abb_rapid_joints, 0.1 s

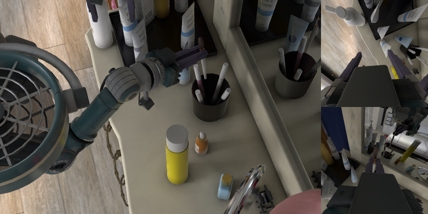R joints 35 -2 -11 96 -164 64 166, 551 -57 260, 85 38 -37, 44 -90 9, 9. L joints 92 25 -73 82 90 -106 128, 387 109 255, 2 -3 -100, 94 -33 2, 80. Torso joints 920. Camera 303 -716 1258, 11 48 -87, 96 -28 -3
T_ROB_R: MoveAbsJ [35.3,-2.0,-11.0,96.3,-163.8,63.6,166.3], vmax, fine, tool0;
T_ROB_R: g_MoveTo 8.9;
T_ROB_L: MoveAbsJ [92.3,25.1,-73.5,81.7,89.8,-105.7,127.6], vmax, fine, tool0;
T_ROB_L: g_MoveTo 80.0;
Set_torso [919.7];

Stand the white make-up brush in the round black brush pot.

T_ROB_R: MoveAbsJ [30.0,-1.8,-11.2,94.4,-163.4,56.8,164.0], vmax, fine, tool0;
T_ROB_R: g_MoveTo 0.0;
